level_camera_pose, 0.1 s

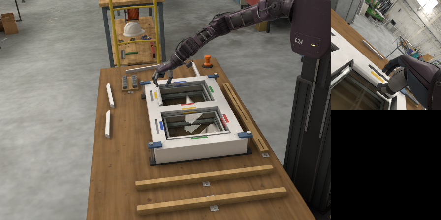R -53 710 1387, -19 98 -2, -97 -19 -12, 30, tips 13 18 104, 20 61 106, 5 61 105, -9 34 55, -18 33 50. Base. Camera 1675, -3 52 85, 100 5 0
R487677597481598498403481488030t500500500i500500500m500500500r500500500l500500500 B500500500

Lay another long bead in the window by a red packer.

R487677597481598498403481488031i500501500r500500499 B502496489
